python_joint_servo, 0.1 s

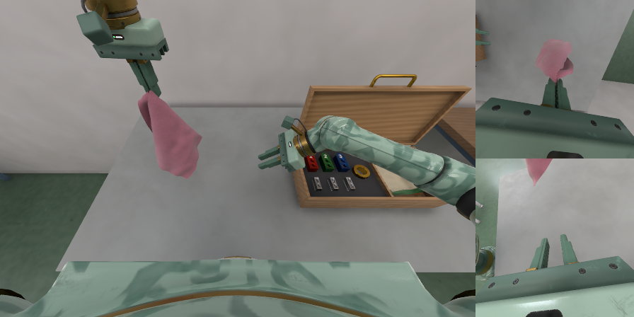R joints 55 51 -66 115 106 -60 -20, 410 -79 174, 6 74 -67, 100 -7 1, 24. L joints 120 40 -95 99 -111 121 13, 451 189 392, 0 0 -100, 9 100 0, 2. Torso joints 385. Base. Head 0 54. Camera 123 0 591, 58 0 -81, 0 -100 0
right.servo_j([0.954, 0.882, -1.146, 2.013, 1.847, -1.043, -0.344])
right.gripper.move(0.024)
left.servo_j([2.092, 0.700, -1.659, 1.735, -1.938, 2.118, 0.225])
left.gripper.move(0.002)
torso.move(0.385)
base.move(0.000, 0.000, 0.000)
head.move(0.001, 0.950)

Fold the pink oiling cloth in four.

left.gripper.move(0.000)
head.move(0.000, 0.950)
